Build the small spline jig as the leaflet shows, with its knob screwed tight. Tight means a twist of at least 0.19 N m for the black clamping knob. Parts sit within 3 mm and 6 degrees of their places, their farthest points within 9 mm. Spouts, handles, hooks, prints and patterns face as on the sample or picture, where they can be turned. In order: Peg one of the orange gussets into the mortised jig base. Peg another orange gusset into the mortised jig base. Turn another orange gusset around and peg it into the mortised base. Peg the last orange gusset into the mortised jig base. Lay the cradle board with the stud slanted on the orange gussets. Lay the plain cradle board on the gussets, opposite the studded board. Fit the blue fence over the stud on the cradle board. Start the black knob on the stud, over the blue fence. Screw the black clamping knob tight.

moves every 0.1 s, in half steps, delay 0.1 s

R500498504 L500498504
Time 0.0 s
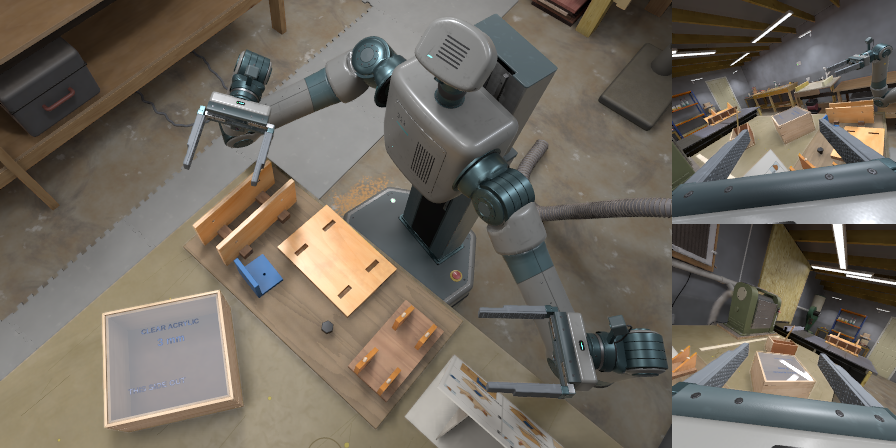C564 R445720385481507402403482518128e437795471 L570724299401510505507517598128e647800308

R500496504 L500494504
R500488504e500492500 L500488504e500490500
R500478504e502482500 L500476502e500480500
R500464504e502468500 L502464502e498468502
R502454504e502458500 L502454504e498456502
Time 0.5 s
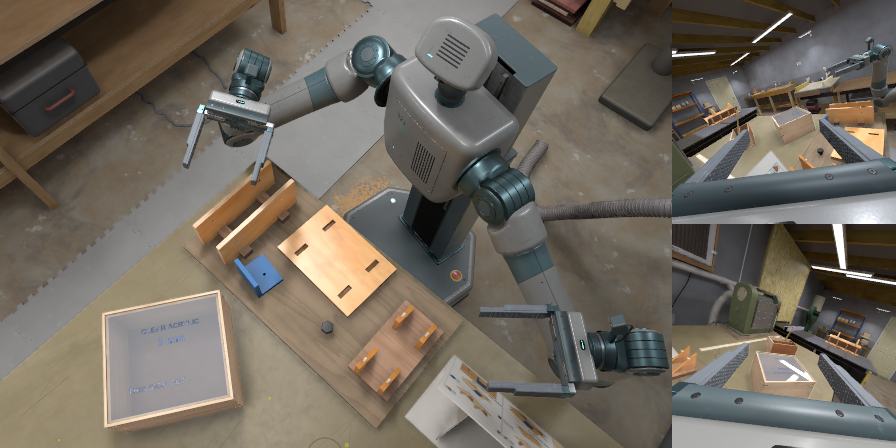C564 R445719385481507402403482518128e437793471 L570723299401510505507517598128e647799308

R502444502e500446498 L502444504e500446500
R502434502e496438496 L500434504e502436496
R500430502e496434496 L500430504e504432494
R500436504e498438498 L500434504e502438496
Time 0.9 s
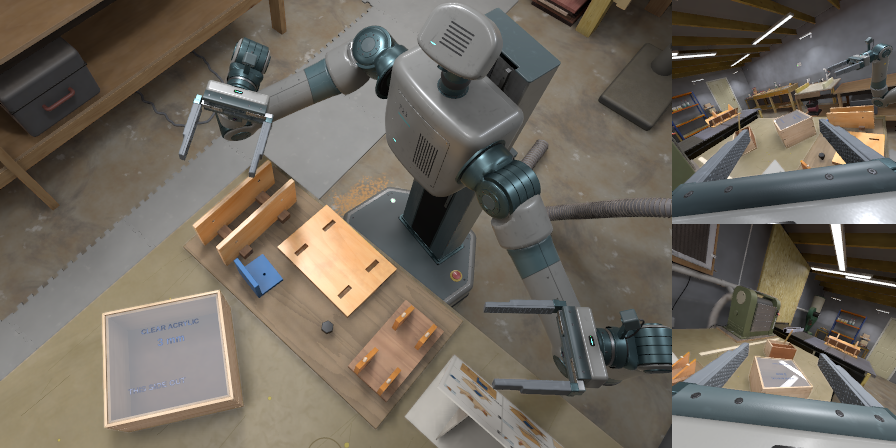C564 R446711385481507402403482518128e437784470 L571716299401510505507517598128e647790308

R500442504e500446500 L500440504e500444498
R500446504e502450500 L500444504e500446500
R500444504e502448500 L500444504e500446500
R500442504e502446500 L500442504e500444500
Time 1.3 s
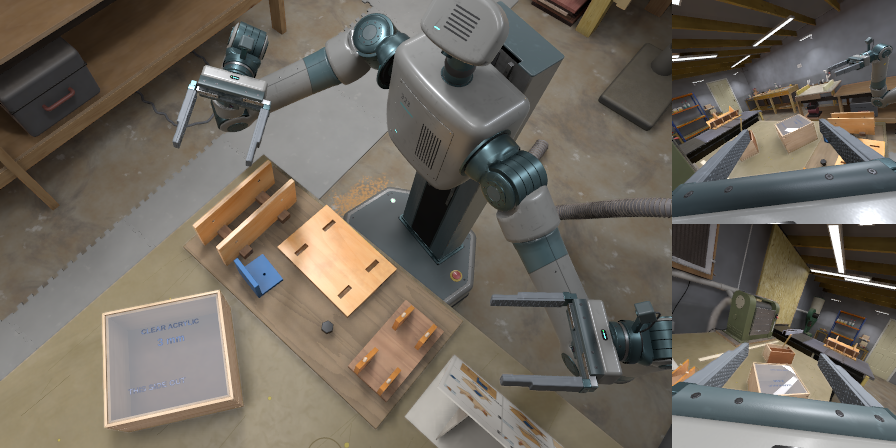C564 R445700385481507402403483518128e436774470 L570704299401510505507517598128e648779307

R500442504e502446500 L500442504e500444500
R500442504e500446500 L500440504e500444500
R500446504e502450500 L500444504e500448500
R500446504e502450500 L502444504e500448500
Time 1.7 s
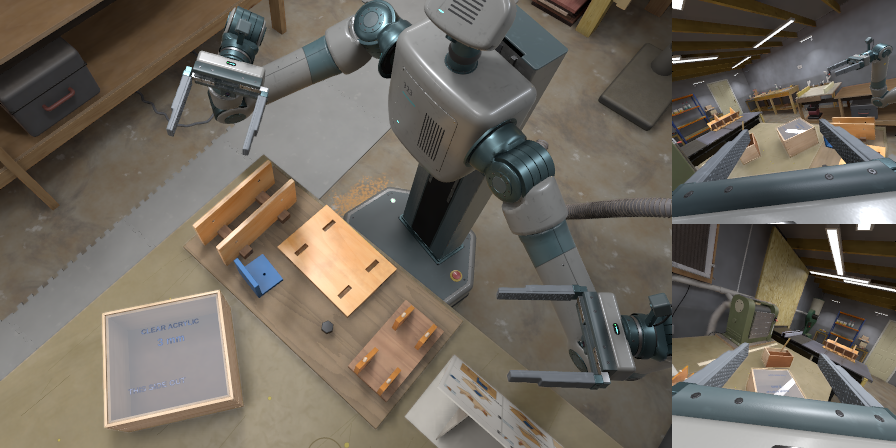C564 R445691385481507402403482518128e436764470 L570695299401510505507517598128e648770308

R502444504e502450500 L502444502e500448500
R502444504e502448500 L502444504e498446500
R502442504e500446500 L500442504e500444500
R500444504e502448500 L500444504e500446500
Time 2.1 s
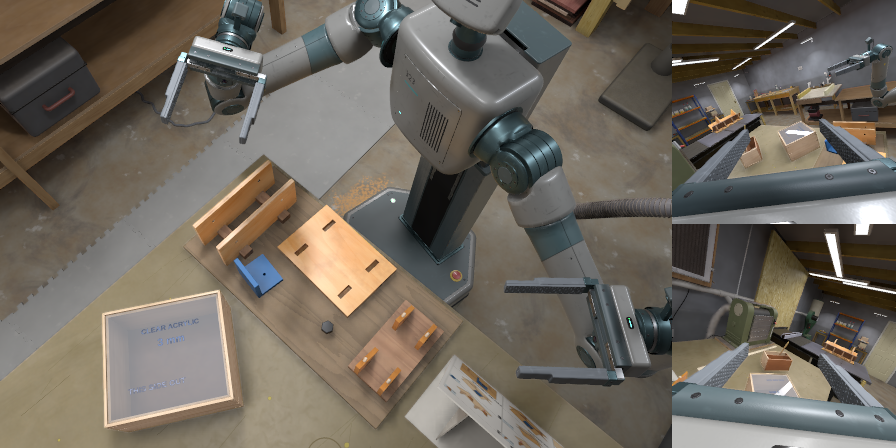C564 R445681385481507402403482518128e436755470 L570685299401510505507517598128e648761308

R500444504e502448500 L500444504e500446500
R500444504e502448500 L500444504e498446500
R500444504e502448500 L500442504e498446500
R500442504e502448500 L500442504e500444500
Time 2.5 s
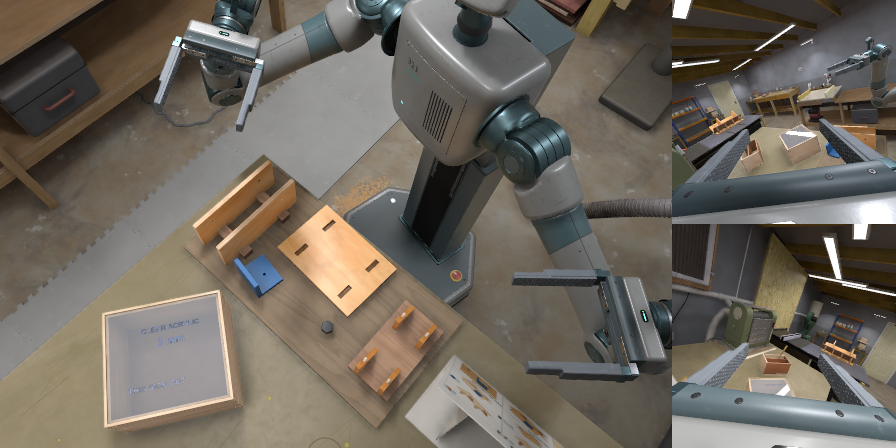C564 R445671385481507402403482518128e436745470 L570675299401511505507517598128e648751308

R500448504e504452502 L500446504e498450502
R500456504e506462504 L500456504e496458506
R502470504e506474504 L502468504e496470504
R500482504
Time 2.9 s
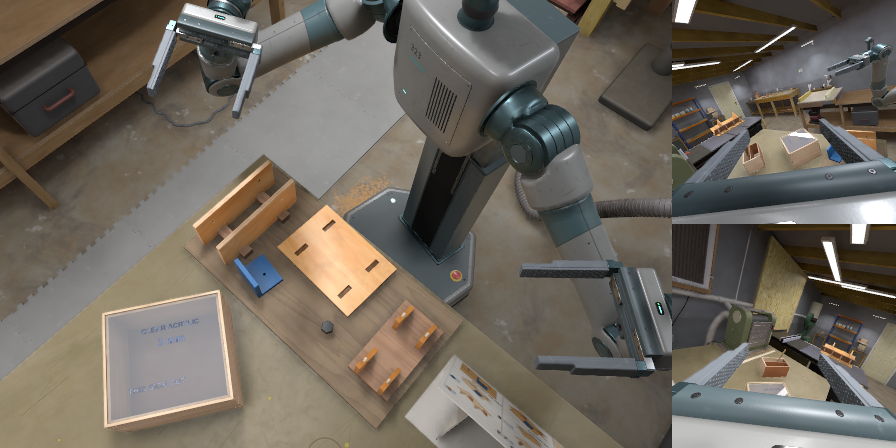C564 R445663385481507402403482518128e437737470 L570667299401510505507517598128e647742308

hold
hold
hold
L500494504
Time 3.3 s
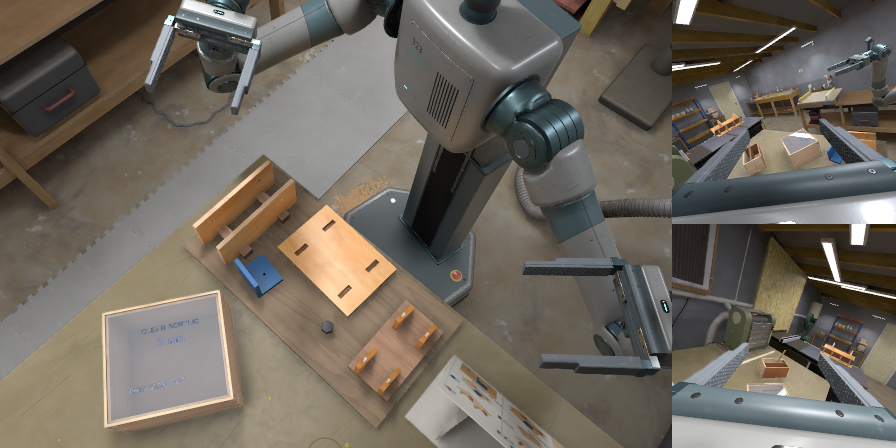C564 R445661385481507402403482518128e437735471 L571665299401510505507517598128e647741308

R502496506
hold
B495501496
L500498504 B484504488
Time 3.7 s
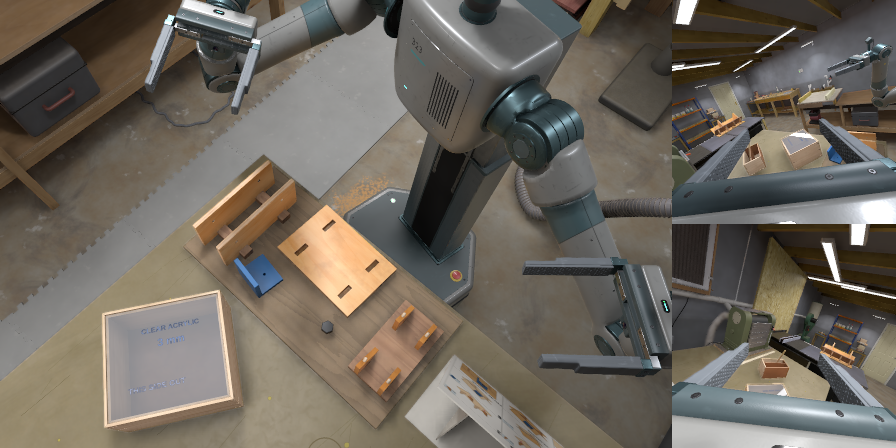C564 R445661385481507402403482518128e437735471 L570665299401510505507517598128e647740308

B468508478
B455512469
B445515462
B440517458
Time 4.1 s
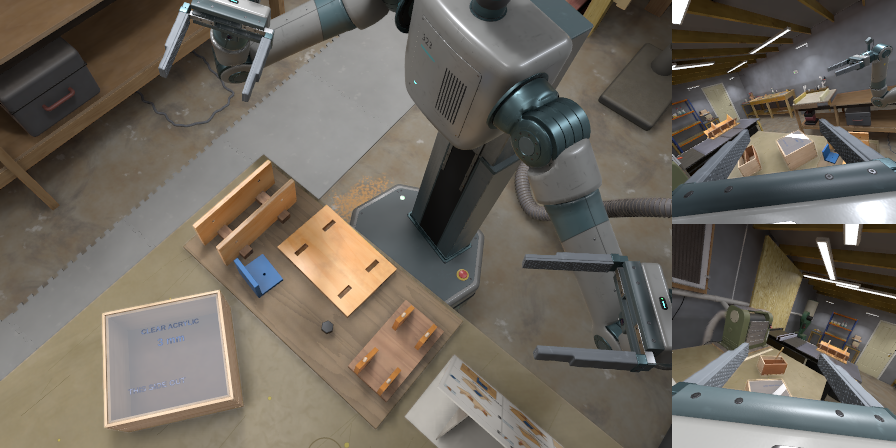C564 R452661396476507403404483523128e449734482 L572665303401511511513517598128e650741309

B440517457
B445516460
B454513467
B466509476
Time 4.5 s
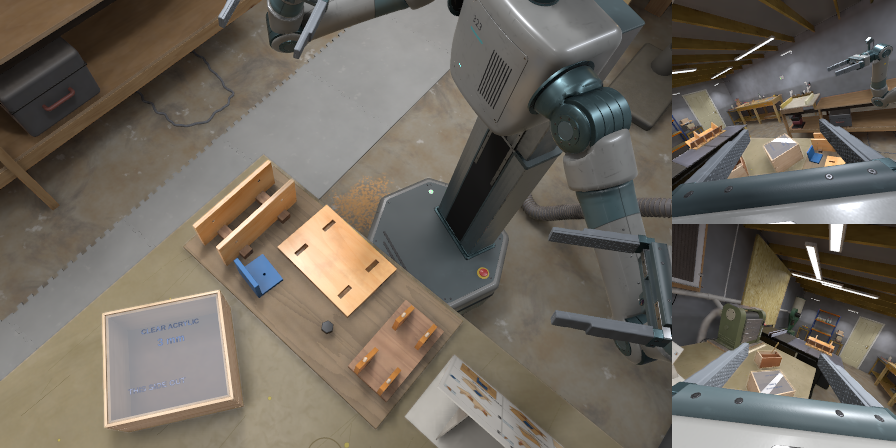C564 R471660418465507406407482533128e478735505 L580664312403510521523518596128e657740309

B481504486
hold
hold
hold
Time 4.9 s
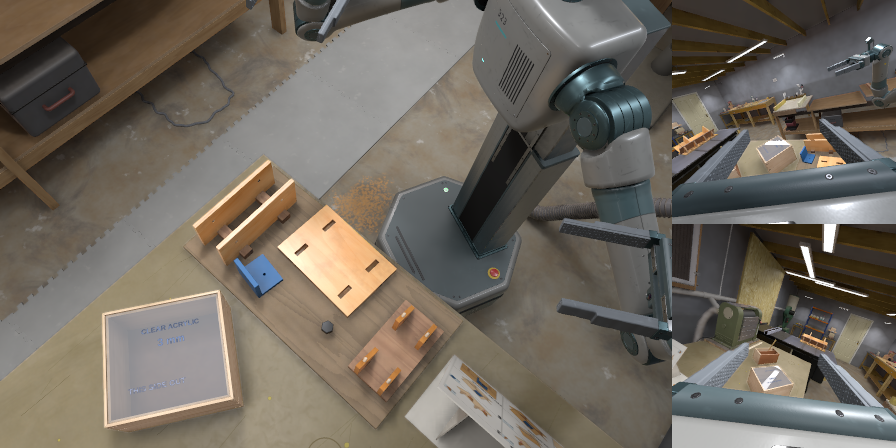C564 R481660428460507409410482539128e490735514 L584664317404510527528517594128e660740309

hold
hold
hold
hold
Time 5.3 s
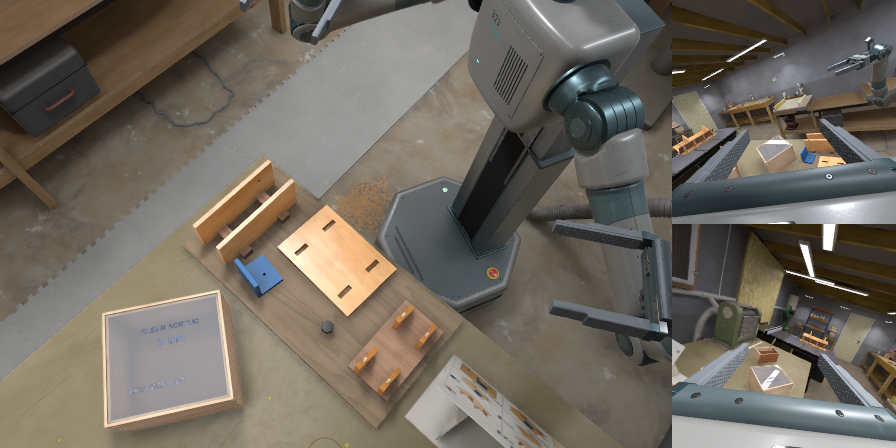C564 R479661428460507409409483539128e489735513 L582665316404510527528517594128e659740309

hold
hold
hold
hold
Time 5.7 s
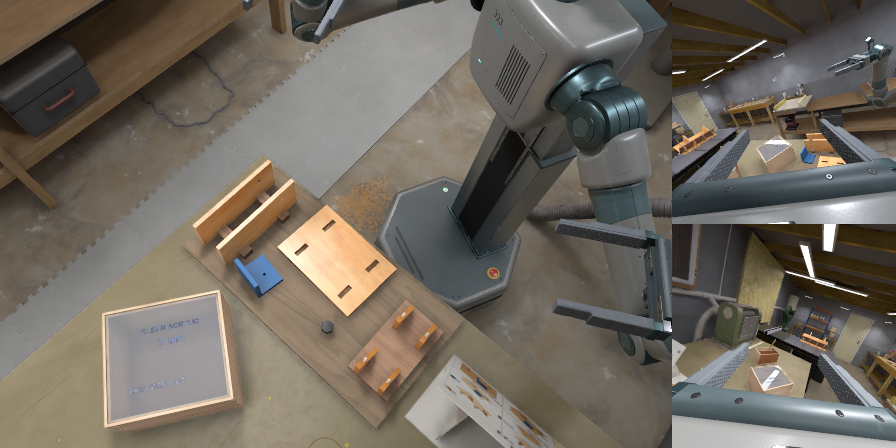C564 R479660428460507409409482539128e490735514 L582665316404510527528517594128e659740309

hold
R497510492509496507460 L488512497506498494460
R488526479521492514460 L467528488511494487460
R479548459536484527460 L440554476520490478460
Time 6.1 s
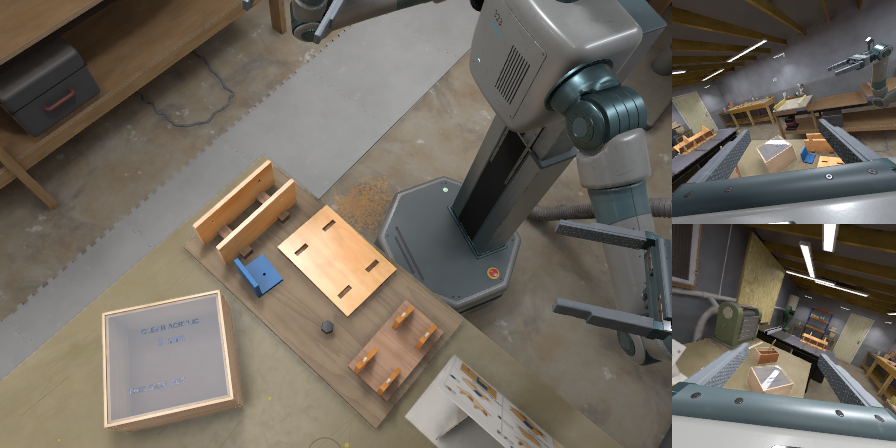C564 R479661428460508409409481538116e489735514 L582665316404511527528517594110e660740309

R472566448549476536460 L421574468526486470460
R468584444556468544460 L409594465529484464460
R464594447558462546478e489472513 L405604465531480460460
R462602453558458548500 L406614471531478460500
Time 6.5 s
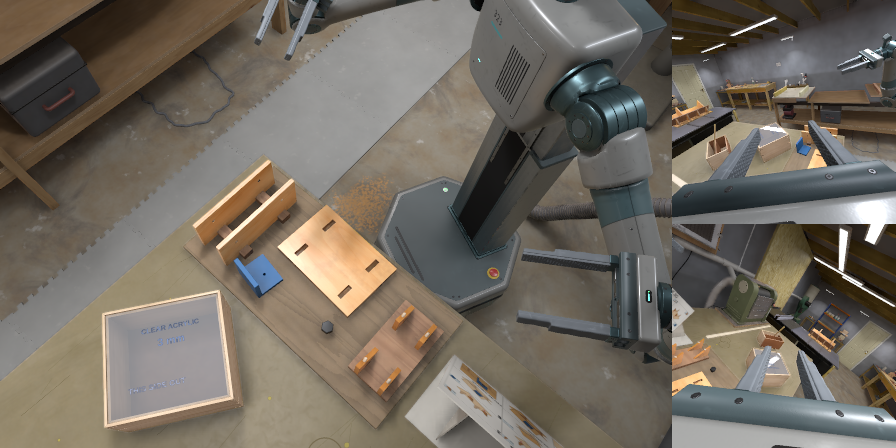C564 R475671419468524408412457519048e488731517 L570676311405522523523499597088e662740309

R461608461556454548500 L410620475529474458460
R458614471554452546500 L414626482527474458479
R455618483552448544500 L419630488523472456500
R450624498549444542500e492480501 L423634496521470456500
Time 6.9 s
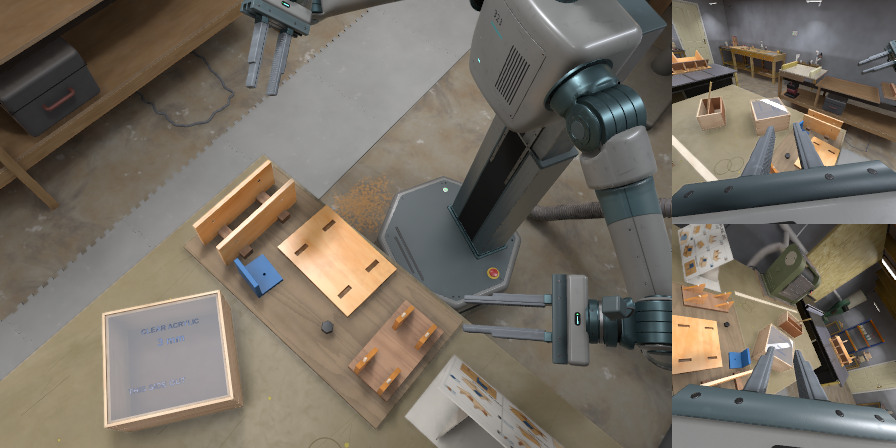C564 R469687412480545413425436484035e486726518 L556694306410539517510480597034e665735308

R447626510545440543500e496490498 L430636499519468456500
R446622524539442537500 L442630504515470459500
R446612532533444534500 L450622508511470461500e489398459
R453598540526452526500 L463608511506474467500e481392461
